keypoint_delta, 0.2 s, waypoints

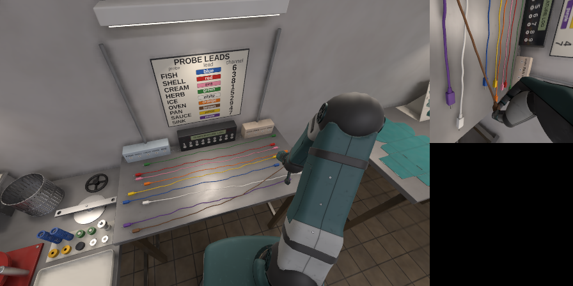R 390 713 515, 72 65 24, -50 25 83, 0, tips 15 38 124, 16 60 126, 7 45 62. Base. Head 0 48. Camera 1661, 0 74 67, 100 0 0

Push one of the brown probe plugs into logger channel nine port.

R472476545504483529498489522t504531484i506467483m500500500 E500499
